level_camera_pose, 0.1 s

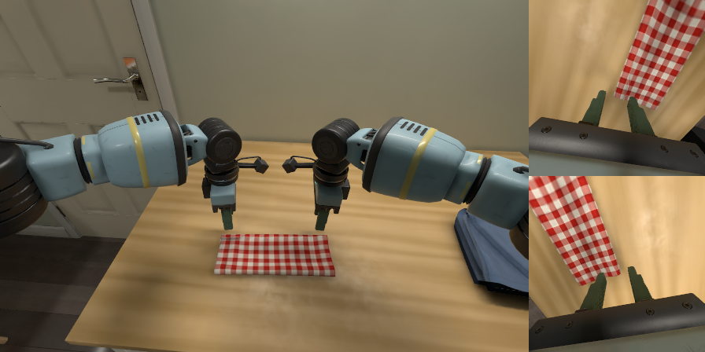R 132 445 371, -1 100 -5, 12 6 99, 38. L -86 447 375, 0 100 -6, 10 -6 -99, 38. Base. Head 5 40. Camera 1293, 0 65 76, 100 0 0
R533611343499600495512506599038 L478612344500600494510494401038 B500500500 E500500

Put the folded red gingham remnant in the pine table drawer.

R533612341498600494527506596041 L478612342501600494524494403038
